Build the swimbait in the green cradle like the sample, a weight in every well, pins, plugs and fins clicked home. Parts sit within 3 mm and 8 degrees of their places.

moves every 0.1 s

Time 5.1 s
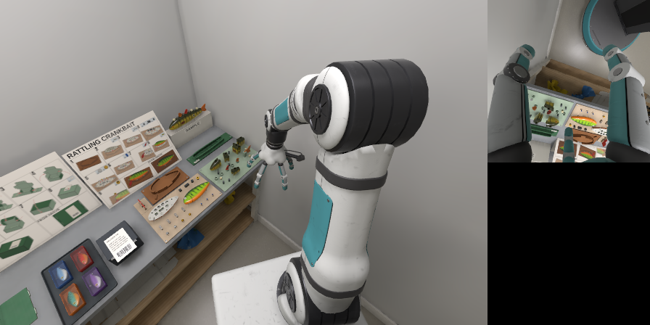C549 R527664380500600500403500476158t500410647i585472647m553573647r447573647l415472647e534536302

R501499499
Ri502499499l498499499
Ri510497495l490497495
Ri519494489l481494489
Ri518494489l482494489
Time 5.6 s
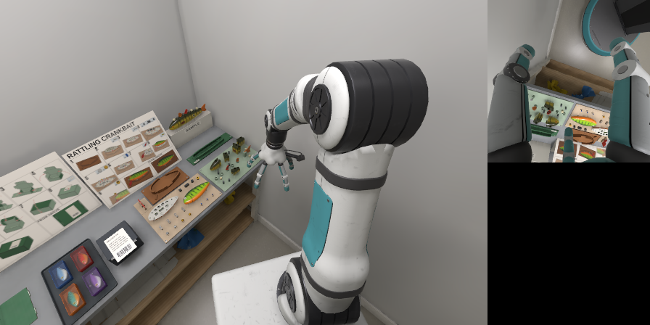C549 R527664380500600500403500476158t500410647i595469642m553573647r447573647l405469642e534536302

Ri516495489l484495489
Ri511496491l489496491
Ri507498494l493498494
hold
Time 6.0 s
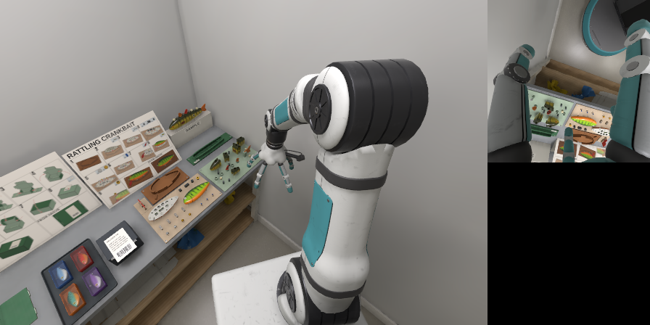C549 R527664380500600500403500476158t500410647i612464630m553573647r447573647l388464630e534536302

hold
B503499502
B510496509
B519491518
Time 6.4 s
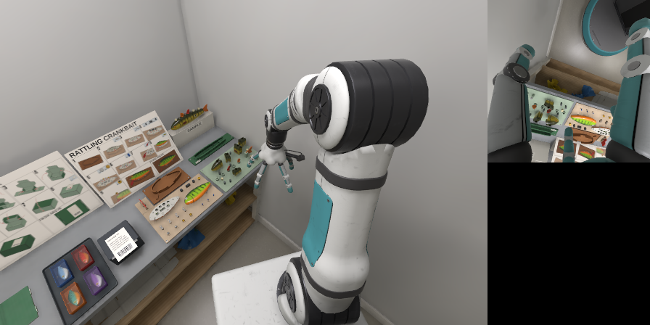C549 R527664381500600500403500476158t500410647i612464629m553573647r447573647l388464629e534536302

B529487526
B537485533
B543483538
B547481542
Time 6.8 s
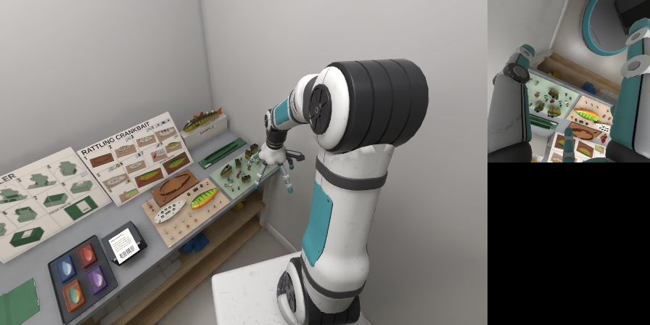C549 R527664380500600500403500476158t500410647i612464629m553573647r447573647l388464629e534536300

B549481544
B548481544
B545482541
B541483537
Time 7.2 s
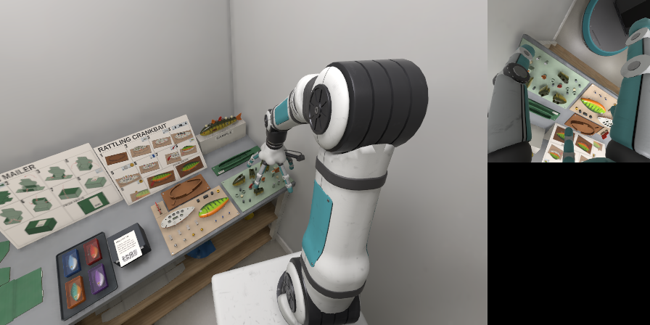C549 R527664380500600500403500476158t500410647i612464629m553573647r447573647l388464629e534536299

B534486531
B526489524
B518493516
B508496508
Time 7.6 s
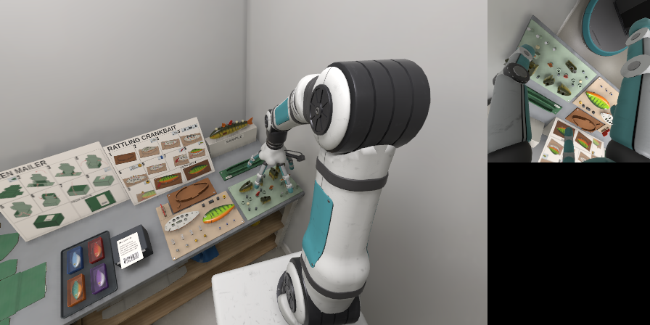C549 R527664379500600500403500476158t500410647i612464629m553573647r447573647l388464629e534536300

hold
hold
hold
hold
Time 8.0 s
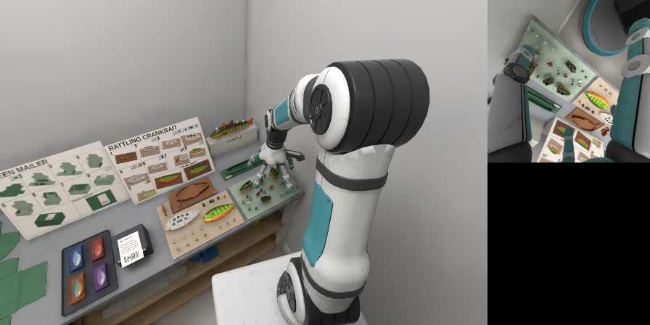C549 R527664380500600500403500476158t500410647i612464629m553573647r447573647l388464629e534536302

hold
hold
hold
hold
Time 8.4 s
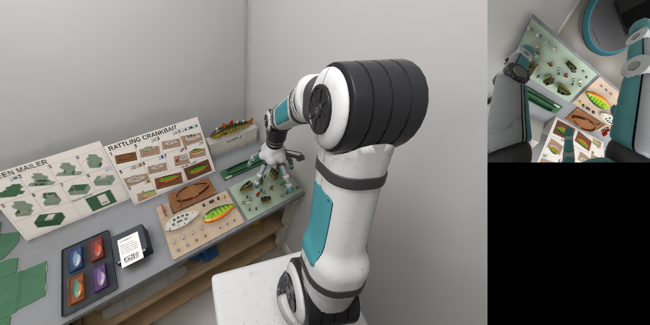C549 R527664380500600500403500476158t500410647i612464629m553573647r447573647l388464629e534536302

R501503499e500504500
R501510499e500511500
R501518499e500518501
R501523499e500521503
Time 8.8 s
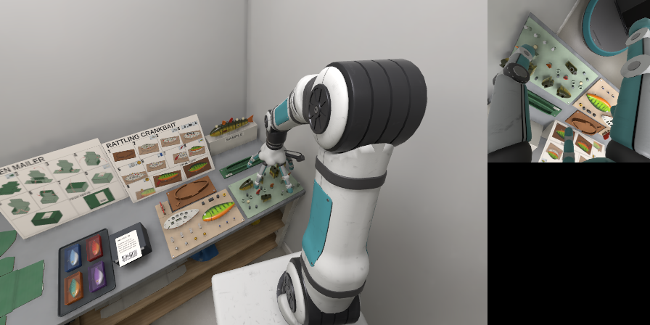C549 R527665380500600500403500476158t500410647i612464629m553573647r447573647l388464629e534535302

R501524499e500521503
R501521499e500520501
R501518499e500520499
R501516499e500520498
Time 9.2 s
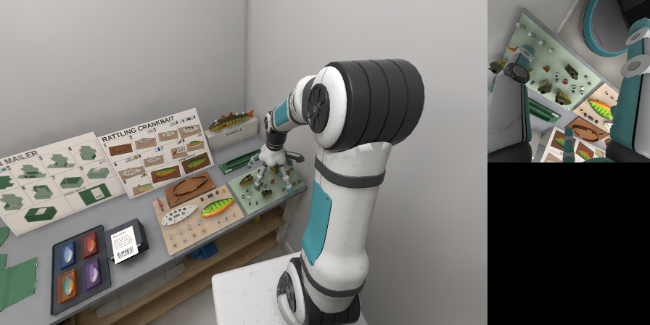C549 R527666380500600500403500476158t500410647i612464629m553573647r447573647l388464629e534536303

R501512499e500518496
hold
hold
hold
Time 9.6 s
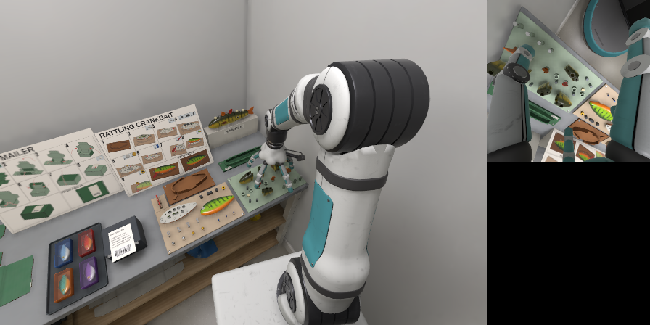C549 R527664380500600500403500476158t500410647i612464629m553573647r447573647l388464629e534536302

hold
hold
R501499501500507500500t500503500m499498500r501498500
R501499504500516500500t500506500m497495500r503495500
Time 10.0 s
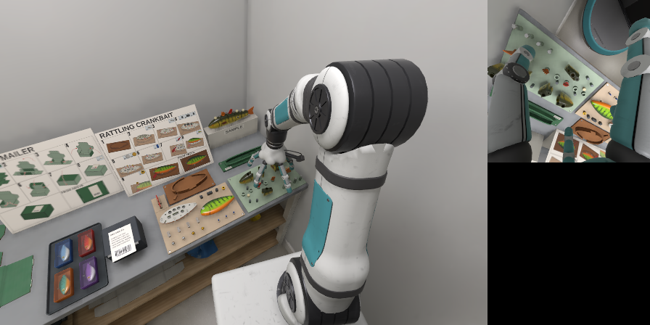C549 R527664381500600500401500484158t500412647i612464629m552571647r448571647l388464629e534536302

R501502507500524500500t500509500m495493500r505493500
R502505510500529500500t500510500m494492500r506492500
R502507512500531500500t500509500m494492500r506492500
R502508512501532500500t500507500m494492500r506492500
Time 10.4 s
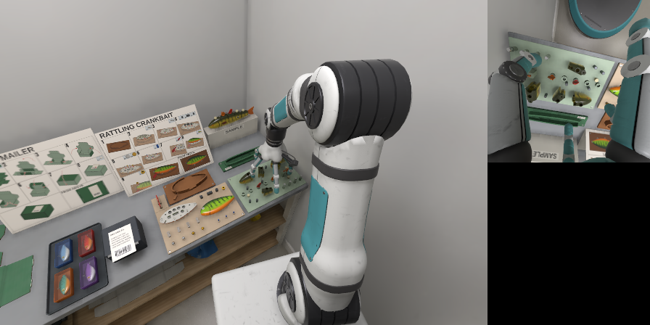C549 R527666385500600499402500522138t500423647i612464629m545562647r455562647l388464629e534538307

R502508511501531500500t500505500m494492500r506492500
R502507510500529500500t500505500m494491500r506491500
R502506507500523501500t500506500m494491500r506491500
R501505504501516500500t500507500m493491500r507491500
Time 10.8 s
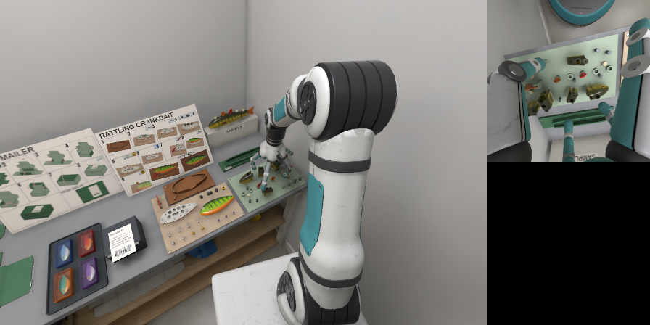C549 R528670389500600500422500563114t500432647i612464629m537551647r463551647l388464629e534541312

R501502501501508500500t500508500m493491500r507491500
Rt500508500m493491500r507491500
R501500499500500500500t500508500m493491500r507491500
Rt500508500m493491500r507491500
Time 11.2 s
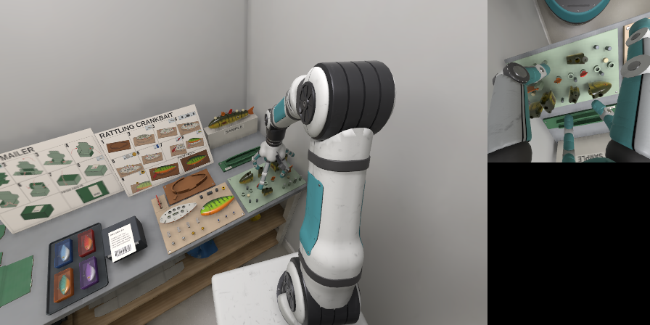C549 R528671390500600500425500566089t500442647i612464629m529540647r471540647l388464629e534541313

Rt500508500m493491500r507491500
Rt500509500m493490500r507490500
Rt500510500m493490500r507490500
R501498499t500511500m497495500r503495500
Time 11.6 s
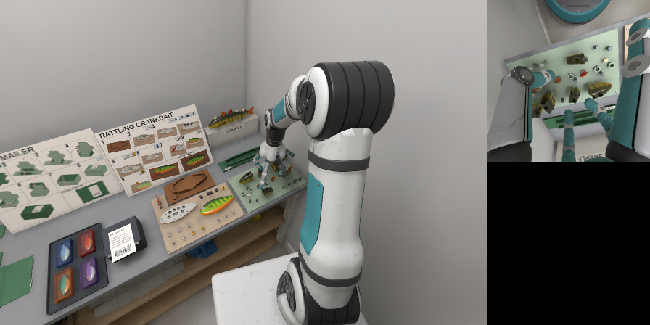C549 R528671390500600500425500566062t500453647i612464629m521529647r479529647l388464629e534541313

R501498498t500511499m497495499r503495499
Rt500511499
Rt500506500
Rt500505500m499499500r501499500
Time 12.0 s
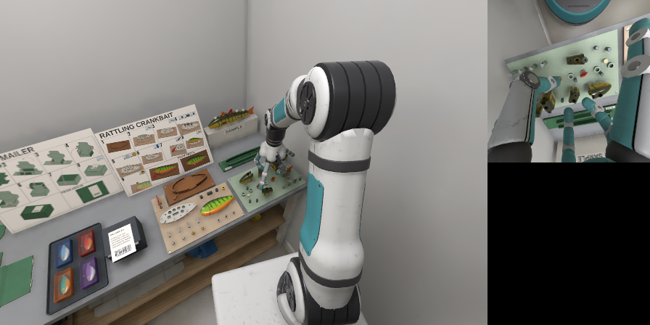C549 R528670390500600500425500566050t500465647i612464629m519526646r481526646l388464629e534541312

Rt500504500
Rt500505499i499500501m497496499r503496499l501500501
R498499500500502500500t500501500i501500500m499500500r501500500l499500500
R492498502500505500500t500504499i500500501m498497499r502497499l500500501
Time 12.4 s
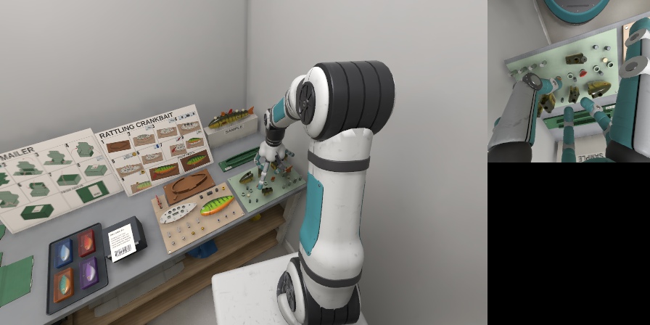C549 R527670390500600500426500568044t500469646i613463629m517524646r483524646l387463629e534541312

R482502504500509501500t500500501i500500499m501501501r499501501l500500499
R471510507500512501500i499500500l501500500
R465517509500514500500i501500499l499500499
R463521510500515500500
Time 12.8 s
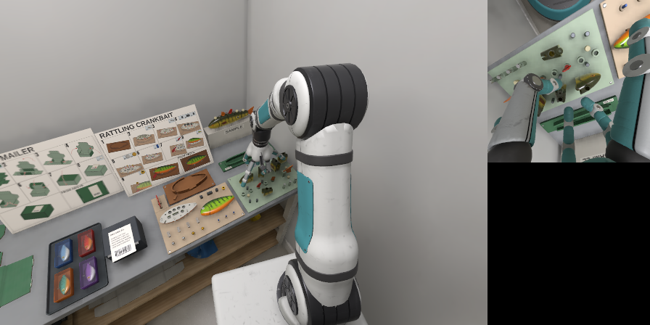C549 R514676394500600500440500580045t500469647i613464629m518524647r482524647l387464629e529545318

R468520508500514501500r500501500
R478518505500511501500
R488512502501506500500
R496505500501502500500
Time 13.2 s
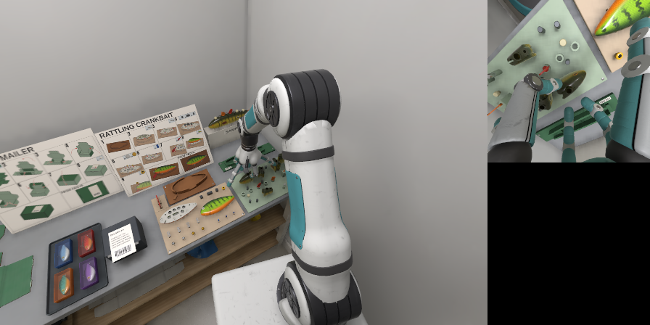C549 R505683396500600500452500588046t500469647i613464629m518524647r482525647l387464629e524550324

hold
R502499499500500501500
hold
hold
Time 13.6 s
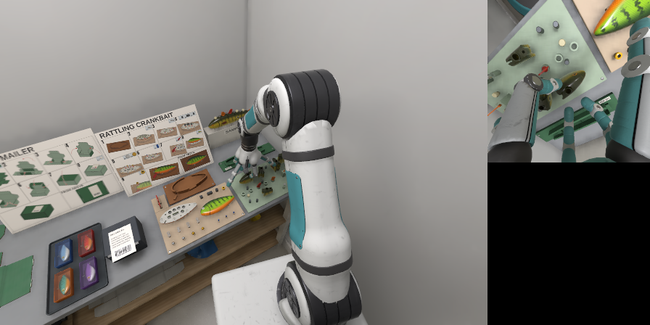C549 R505683396499600500452500588046t500469647i613464629m518524647r482525647l387464629e524550324

R501504500500501500500
R501510500499502500500
R501513499
R501512499
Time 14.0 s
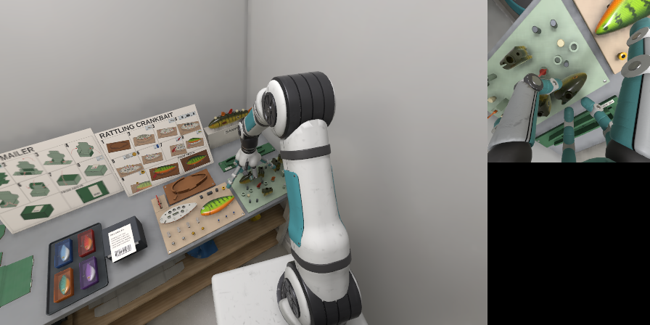C549 R505687396500600499454501589046t500469647i613464629m518524647r482525647l387464629e523552326

R501510499
R501509499
R501505500
R501502500
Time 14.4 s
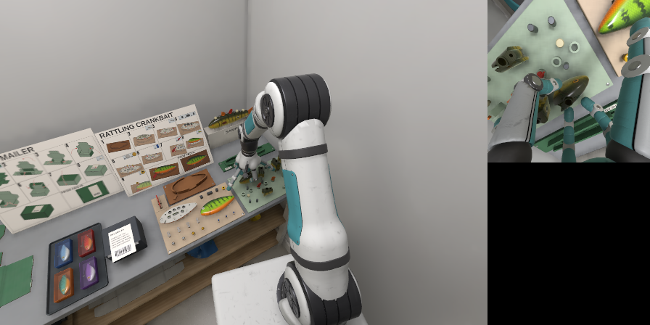C549 R505691396500600499453501589046t500469647i613464629m518524647r482525647l387464629e523554328

hold
R501500499
Rt500503500m498498500r501498500
Rt500506500m496495500r503495500
Rt500506500
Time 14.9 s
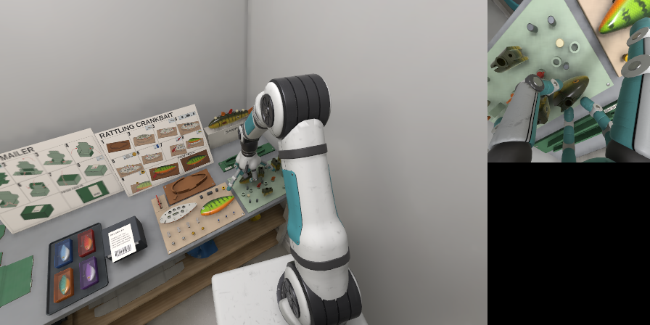C549 R505691396500600499453501589041t500472647i613464629m517523647r483523647l387464629e523554329

Rt500506500m496495500r503495500
Rt500506500m496495500r504495500
Rt500506500m496495500r504495500
Rt500503499m499498499r501498499
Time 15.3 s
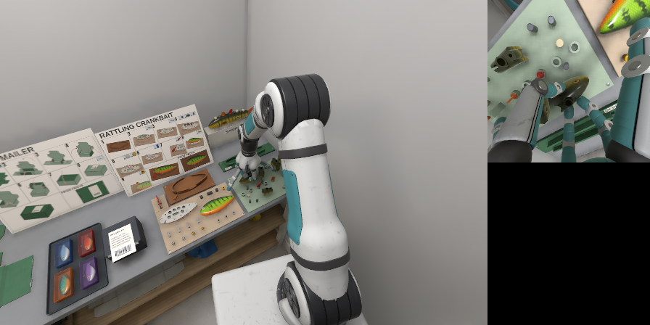C549 R505691396500600499453501589030t500477648i613464629m513518648r486519648l387464629e523554329

Rt500507496i498500502m497495496r503495496l502500502
Rt500512493i495501505m494491494r506491494l505501505
Rt500514492i494502505m493489494r507489494l506502505
Ri494502505l506502505
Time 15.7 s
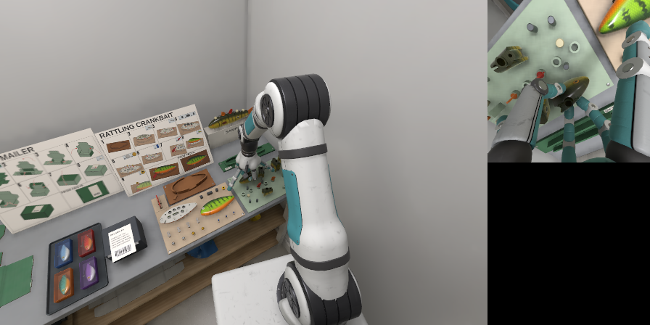C549 R505691396500600499453501589028t500478647i609465633m512518647r487519646l391464633e523554329

Ri494502505l506502505
Ri494502505m495490494l506502505
Ri494502505r505490494l506502505
Ri494502504r505490495l506502504
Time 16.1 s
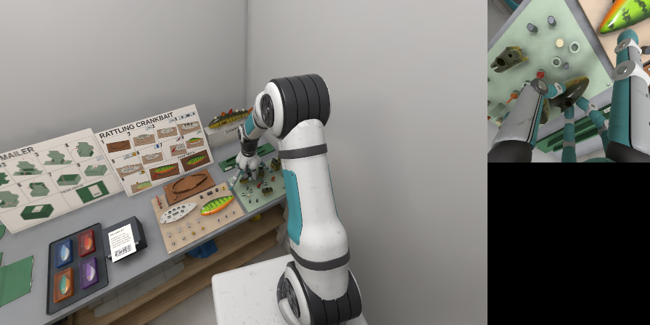C549 R505691396500600499453501589027t500478647i602467638m511517646r488518646l398467638e523554329

R501498500
R499492502500500499500
R496485507499500499500i497501502m496490495r504490495l503501502
R489483518498500499500i496501502l504501502
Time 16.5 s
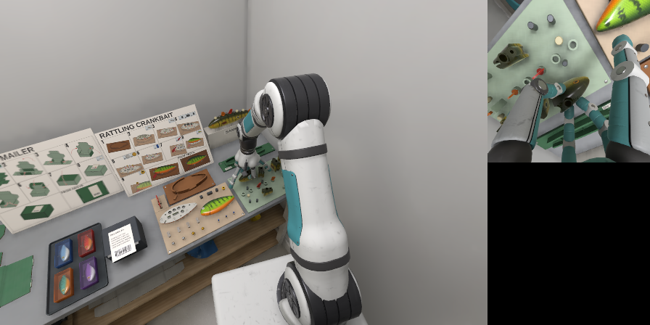C549 R504688397501600498453502588027t500478647i598468641m511517646r488518646l402468641e522554328

R482485530497500498500
R477488539496500498500
R474490543496499498500i497501501m496489495r504489495l503501501
R474493542496499498500
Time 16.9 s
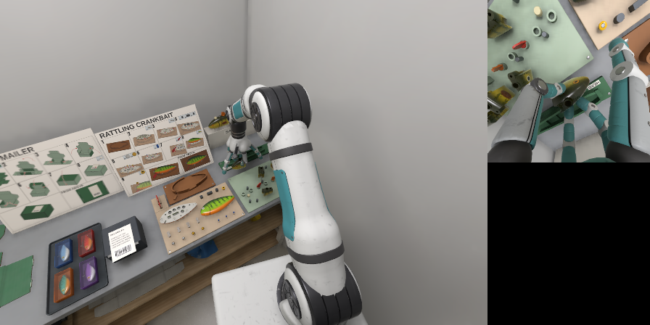C549 R495683413504600493453508588027t500478647i593470643m512517646r487518646l407470643e517564336

R477496538496500498500i496501502m497489495l504501502
R483501528497500499500
R490504518499500499500
R496502508
